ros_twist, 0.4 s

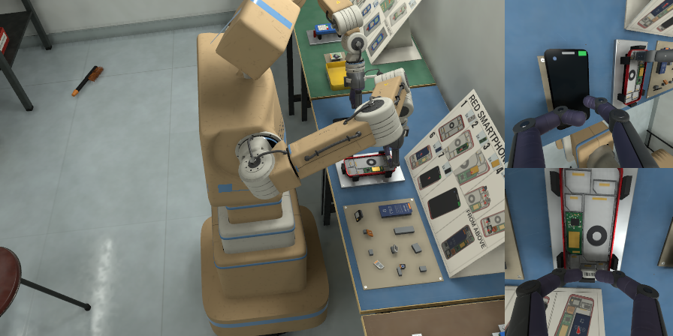R 431 -65 40, 0 1 -100, 1 100 1, 16, tips 0 -17 130, 0 16 130. L 370 104 72, 0 -47 -88, 0 -88 47, 0, tips 0 0 146, 0 -11 109. Base. Camera 24 -1007 1201, -1 64 -77, 99 -9 -9

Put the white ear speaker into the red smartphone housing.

right_twist: {linear: {x: 0.000, y: -0.002, z: -0.022}, angular: {x: 0.00, y: 0.00, z: 0.02}}
right_gripper: {position: 0.001}
right_thumb: {thumb_x: 0.000, thumb_y: 0.000, thumb_z: 0.000}
right_index: {index_x: 0.000, index_y: 0.000, index_z: 0.000}
left_twist: {linear: {x: 0.000, y: 0.000, z: 0.000}, angular: {x: 0.00, y: 0.00, z: 0.00}}
left_gripper: {position: 0.000}
left_thumb: {thumb_x: 0.000, thumb_y: 0.000, thumb_z: 0.000}
left_index: {index_x: 0.000, index_y: 0.000, index_z: 0.000}
cmd_vel: {linear: {x: 0.000, y: 0.000}, angular: {z: 0.000}}
